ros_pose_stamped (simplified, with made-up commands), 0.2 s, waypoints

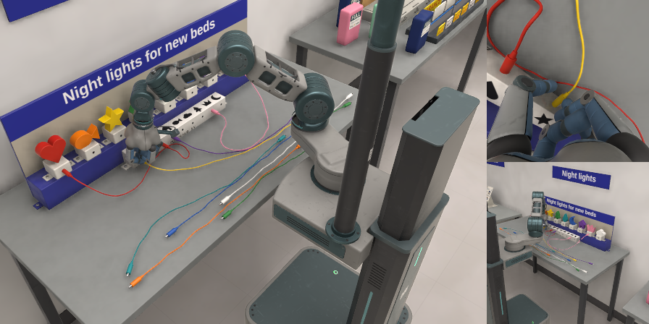R 595 291 34, 14 10 -98, -1 100 10, 19, tips 0 -39 157, -16 0 127, 0 -2 144, 22 0 96. Base. Camera -391 924 1056, 49 -56 -67, -75 -66 0
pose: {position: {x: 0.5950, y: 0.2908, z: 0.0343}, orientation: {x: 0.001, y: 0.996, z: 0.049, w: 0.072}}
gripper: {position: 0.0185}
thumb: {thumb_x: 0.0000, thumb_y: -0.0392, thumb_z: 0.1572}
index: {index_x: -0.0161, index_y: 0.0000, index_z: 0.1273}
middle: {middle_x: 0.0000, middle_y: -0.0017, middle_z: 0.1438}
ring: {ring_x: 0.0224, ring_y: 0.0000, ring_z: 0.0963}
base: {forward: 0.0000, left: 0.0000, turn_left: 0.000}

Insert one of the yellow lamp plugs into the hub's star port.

pose: {position: {x: 0.5939, y: 0.2912, z: 0.0366}, orientation: {x: 0.001, y: 0.996, z: 0.049, w: 0.072}}
gripper: {position: 0.0037}
thumb: {thumb_x: 0.0000, thumb_y: -0.0391, thumb_z: 0.1573}
index: {index_x: -0.0172, index_y: 0.0000, index_z: 0.1271}
middle: {middle_x: 0.0000, middle_y: -0.0117, middle_z: 0.1354}
ring: {ring_x: 0.0234, ring_y: 0.0000, ring_z: 0.0987}
